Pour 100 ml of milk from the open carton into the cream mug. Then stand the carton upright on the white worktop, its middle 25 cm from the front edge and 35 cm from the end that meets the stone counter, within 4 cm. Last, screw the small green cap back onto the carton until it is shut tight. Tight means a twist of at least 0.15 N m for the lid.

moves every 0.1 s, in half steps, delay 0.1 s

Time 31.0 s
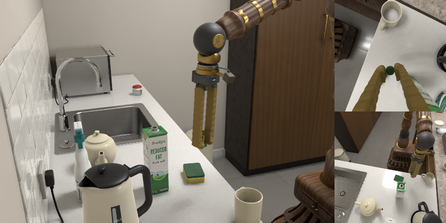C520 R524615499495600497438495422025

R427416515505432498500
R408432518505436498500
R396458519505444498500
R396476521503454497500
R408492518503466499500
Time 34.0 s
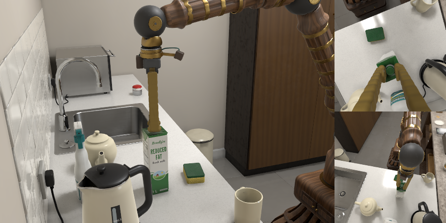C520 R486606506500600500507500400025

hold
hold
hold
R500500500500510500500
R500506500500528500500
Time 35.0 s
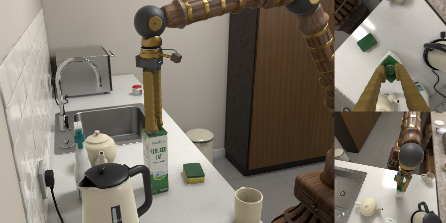C520 R486606507500600500461500408025

R501518498500562500500
R501518498500562500500
R500518500500562500500
R500518500501562498500
R501518498501562498500
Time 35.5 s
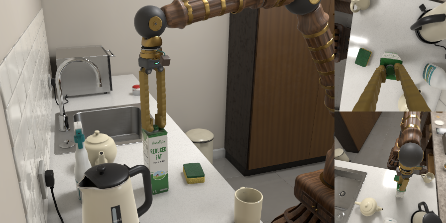C520 R486606507500600500417500444025

R501518498500562500500
R501518498500562500500
R501520498501562498500
R500520500501562498500
R500520500500562500500
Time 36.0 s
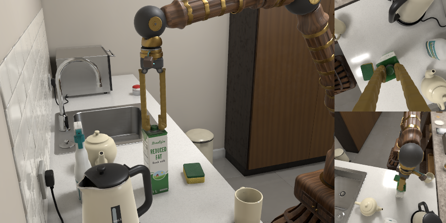C520 R486606507500600500400500498025

R501518498500562500500
R501520498501562498500
R501520498501562498500
R500520500500562500500
R500518500500562500500
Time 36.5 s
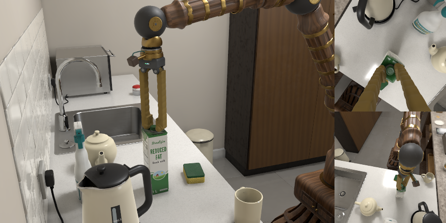C520 R486606507500600500415500553025

R501520498501562498500
R499520497501562498500
R498520499501562498500
R500518500500562500500
R500520500500562500500
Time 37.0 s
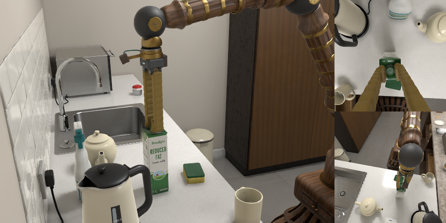C520 R486606507500600500458500591025

R500520500501560498500
R500520500501560498500
R500518500500562500500
R500518500500562500500
R500520500501562498500
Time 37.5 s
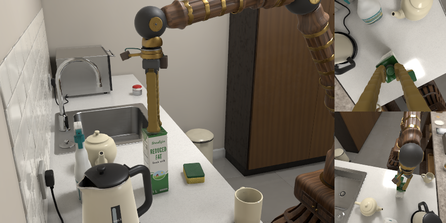C520 R486606507500600500514500599025

R500520500501562498500
R500520500500562500500
R500518500500562500500
R500518500501562498500
R500520500501562498500
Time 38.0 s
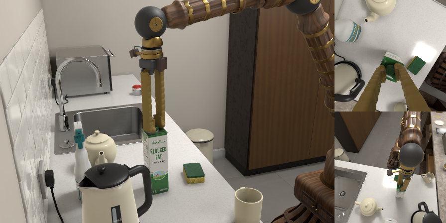C520 R487607506500600500566500575025

R500520500500562500500
R500520500500562500500
R500520500501562498500
R500520500501562498500
R500520500500562500500
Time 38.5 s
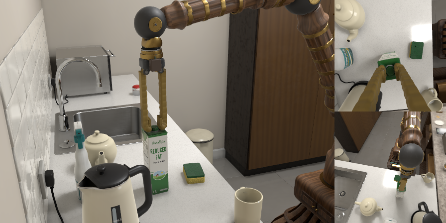C520 R486607506500600500596500527025

R500518500500562500500
R500518500501558498500
R500520500500550500500
R502520501500542500500
R502520501501526498500
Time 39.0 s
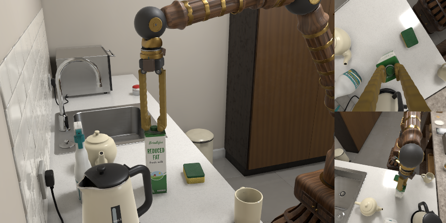C520 R486607506500600500597500477025

hold
hold
R500500500500500500527
R500500500500502500500
hold
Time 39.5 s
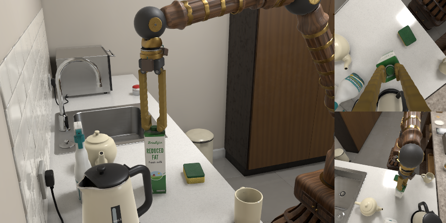C520 R486607506500600500596500471025

hold
hold
hold
hold
hold
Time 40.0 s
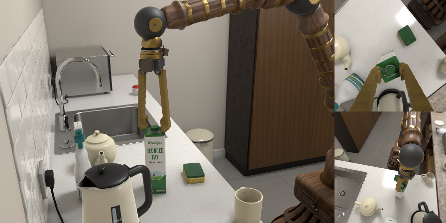C520 R486607506500600500595500470052

hold
hold
R500492500
R500482500
R500468500
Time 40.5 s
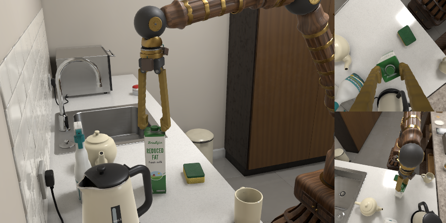C520 R486606506500600500595500470052

R500454500
R500440500
R499432502
R499436502
R500448500
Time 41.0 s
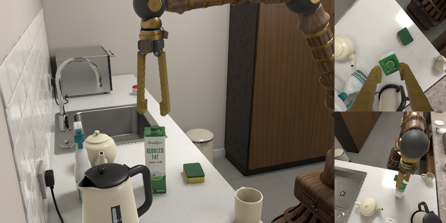C520 R486591507500600500595500470052

R500464500
R500478500
R500490500
hold
hold
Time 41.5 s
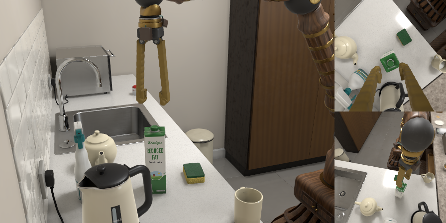C520 R486584507500600500595500470052

hold
hold
hold
hold
hold
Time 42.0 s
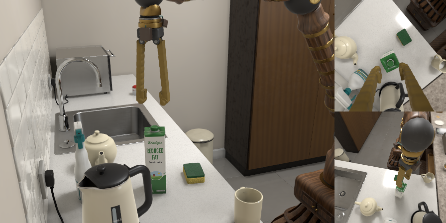C520 R486584507500600500595500470052

hold
hold
hold
hold
hold
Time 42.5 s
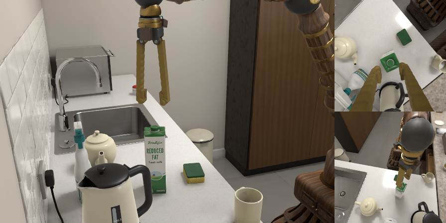C520 R486584507500600500595500470052

hold
hold
hold
hold
hold
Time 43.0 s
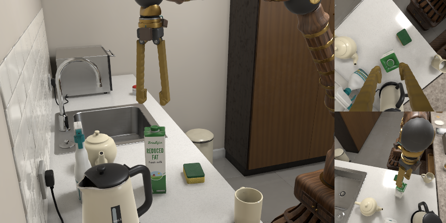C520 R486584507500600500595500470052

done
